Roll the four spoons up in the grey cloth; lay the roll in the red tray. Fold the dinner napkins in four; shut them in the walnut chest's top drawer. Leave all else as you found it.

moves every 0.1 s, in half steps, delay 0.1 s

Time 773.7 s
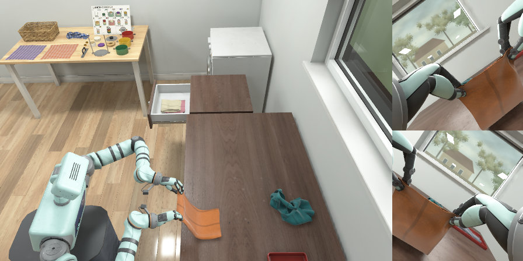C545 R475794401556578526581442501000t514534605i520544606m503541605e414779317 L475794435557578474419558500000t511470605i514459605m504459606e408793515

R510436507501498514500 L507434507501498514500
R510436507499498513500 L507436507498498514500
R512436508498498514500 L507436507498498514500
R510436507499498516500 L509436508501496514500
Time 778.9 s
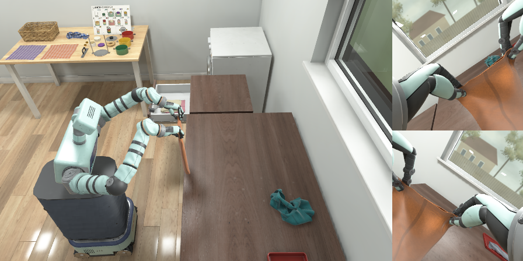C545 R473761500532591528594465504000t514534605i520544606m503541605e406759426 L472761534534591476406534496000t511470605i514459605m504459606e403768599

B497572500
B497573500
B497574500
B497574500
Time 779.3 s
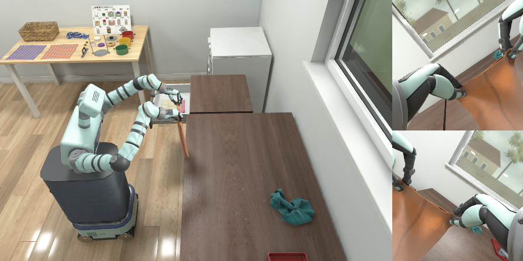C545 R470761532532591528594465504000t514534605i520544606m503541605e403759458 L469761566534591476406534496000t511470605i514459605m504459606e400768632

B497574500
B497574500
B497574500
B497573500
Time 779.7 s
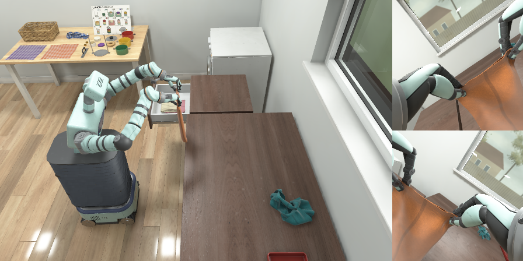C545 R467761565532591527594465504000t514534605i520544606m503541605e400759491 L466761599534591476406534496000t511470605i514459605m504459606e397768664

B497572500
B497571500
B497569500
B498568499
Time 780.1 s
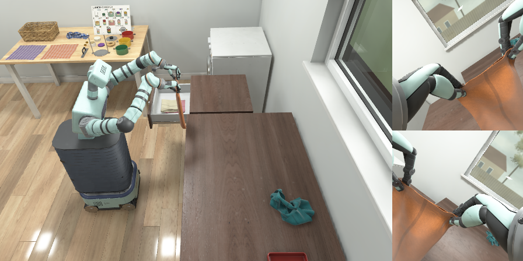C545 R465761598532591527594465504000t514534605i520544606m503541605e398759523 L463761631534591475406534496000t511470605i514459605m504459606e394768697

B498567499
B497565500
B497562500
B498560500
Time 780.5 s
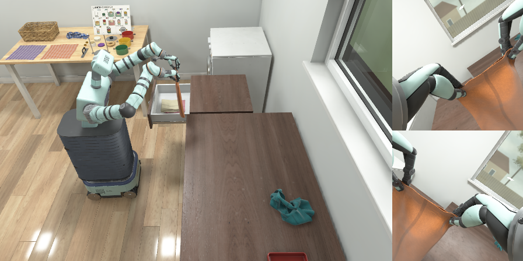C545 R462761627532591527594466504000t514534605i520544606m503541605e395760552 L461762661534591475406534496000t511470605i514459605m504459606e392768726

B498557500
B498555500
B498552500
B498549500
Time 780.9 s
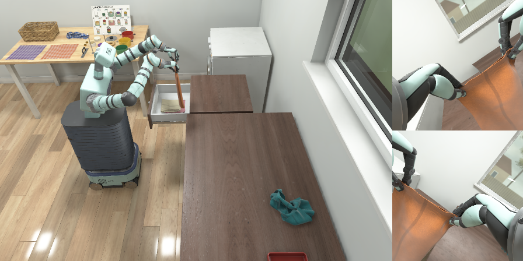C545 R460761653532591527594465504000t514534605i520544606m503541605e393760578 L459761686534591475406534496000t511470605i514459605m504459606e390768752

B498545500
B498542500
B498539500
B499535500
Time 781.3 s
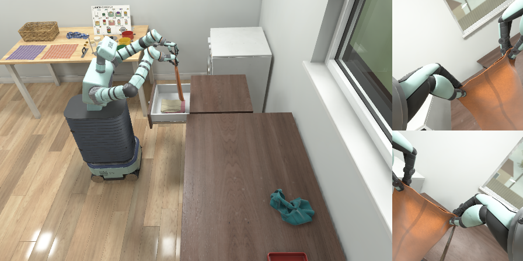C545 R458761673532591527594465504000t514534605i520544606m503541605e391759598 L457761707534591475406534496000t511470605i514459605m504459606e388768772

B499531500
B499527500
B499524500
B499520500
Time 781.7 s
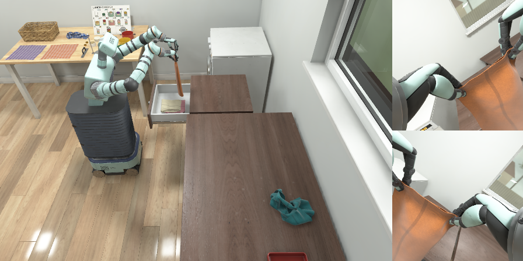C545 R457761688532591527594466504000t514534605i520544606m503541605e390760613 L456761721534591475406534496000t511470605i514459605m504459606e387768786

B499515500
B500511500
B500507500
hold
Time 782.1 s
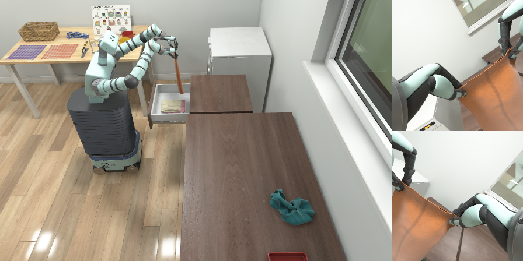C545 R456761695532591527594465504000t514534605i520544606m503541605e389759620 L455761729534591475406534496000t511470605i514459605m504459606e386768794

hold
hold
hold
hold
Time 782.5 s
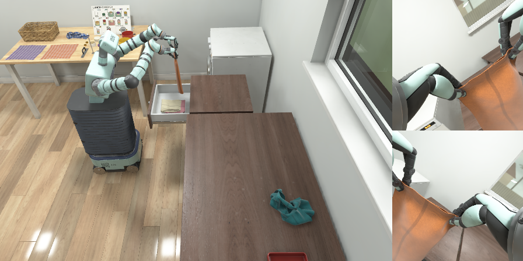C545 R457761695532591527594465504000t514534605i520544606m503541605e389759621 L455761729534591476406534496000t511470605i514459605m504459606e386768794

hold
hold
hold
hold
hold
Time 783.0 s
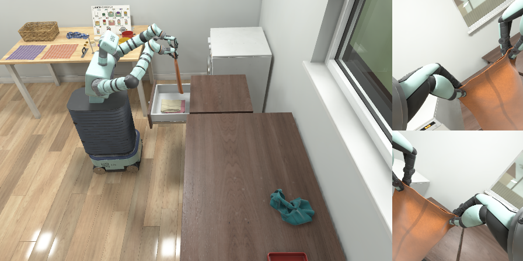C545 R457761695532591527594465504000t514534605i520544606m503541605e389759621 L455761729534591476406534496000t511470605i514459605m504459606e386768794

hold
hold
hold
hold
R501506499 L501504499
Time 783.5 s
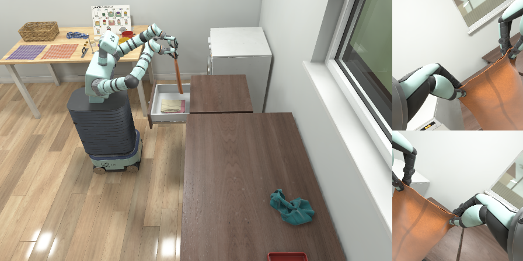C545 R457761695532591527594465504000t514534605i520544606m503541605e389759620 L455761729534591475406534496000t511470605i514459605m504459606e386768794

R506516497500500503500 L506514497500500503500
R513528495500502506500 L514528496500502506500
R518540495500502506500 L521540495500502506500
R521546495500502506500 L524548492500502506500
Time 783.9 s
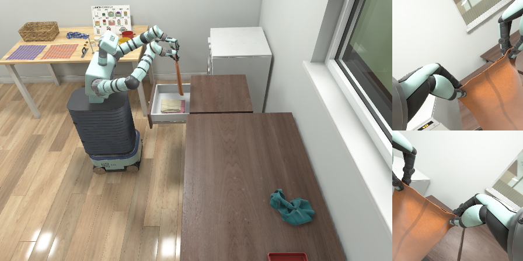C545 R459766694530591527595468503000t514534605i520544606m503541606e390761620 L458766728532592475405532497000t511470605i514459605m504459606e387770794

R521548492499502507500 L525550490500502506500
R521550492499502507500 L524548492500502506500
R521552492500502506500 L524548492499504507500
R522550493500504506500 L525550493499502507500
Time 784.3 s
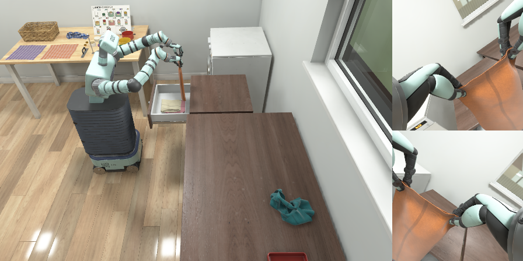C545 R464778693525593526596473502000t514534605i520544606m503541606e392767620 L464778726526593475404527498000t511470605i514459605m504459606e390776791

R522550493499504507500 L524550492500502506500
R518548492499502507500 L519548493500502506500
R513544495500502506500 L515544495499502507500
R506540497500502506500 L506540497499502507500
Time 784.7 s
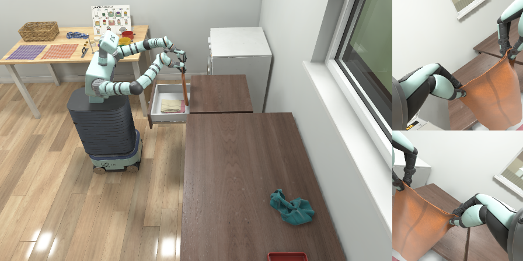C545 R469790691521594526598478500000t514534605i520544606m503541606e394772621 L469790724521594474402522500000t511470605i514459605m504459606e392781788

R497534497500500508500 L497534497500500506500
R493530499500500508500 L493530499500500506500
R487528499499500507500 L487528499500500508500
R482524499500500508500 L482524499500500508500
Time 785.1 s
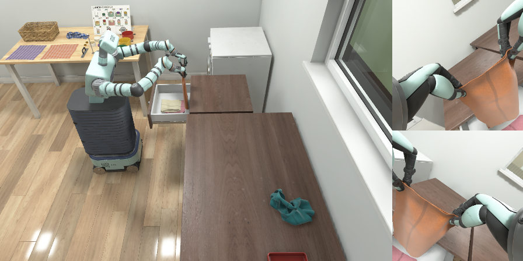C545 R469798691516595526599484500000t514534605i520544606m503541606e395776620 L469798724516595474401516500000t511470605i514459605m504459606e392785788

R477518501500500508500 L477518501500500508500
R472512501500500508500 L472512501499500510500
R467508500499500510500 L466508502499500510500
R465506500499500510500 L465506500499500510500
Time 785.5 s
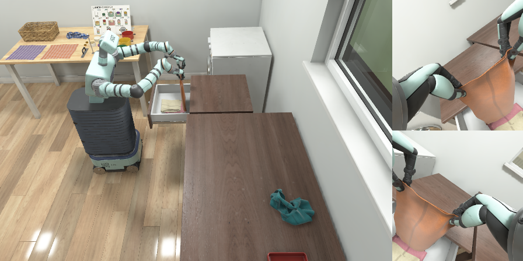C545 R464803691509596526600490499000t514534605i520544606m503541606e394777619 L464803724509596474400509500000t511470605i514459605m504459606e392787790

R465508500501500511500 L465508500501500511500
R465514500499500513500 L465514500501500511500
R463518499499500513500 L465518500501500511500
R462522500499500513500 L462522500501500514500
